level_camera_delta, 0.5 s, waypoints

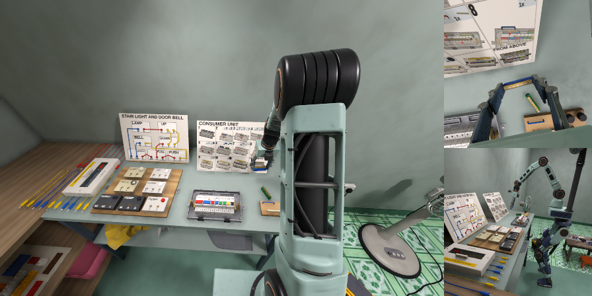R 203 582 532, 1 98 18, 100 -2 3, 69. Base. Camera 696, 0 65 76, 100 0 0

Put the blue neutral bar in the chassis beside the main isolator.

R323499434500505502489 B500500500
